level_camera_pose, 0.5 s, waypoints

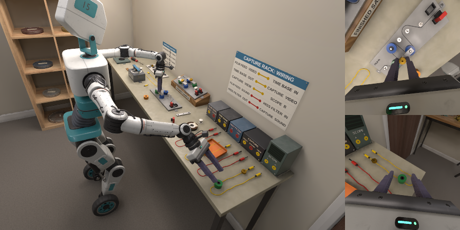R 257 749 614, 66 63 -41, -52 0 -85, 64. L -51 749 1411, 0 100 0, -16 0 -99, 25. Base. Camera 818, 4 57 82, 100 -7 0
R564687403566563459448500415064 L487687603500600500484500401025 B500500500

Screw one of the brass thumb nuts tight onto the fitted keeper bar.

R564687404 L487687603500600500483500401040
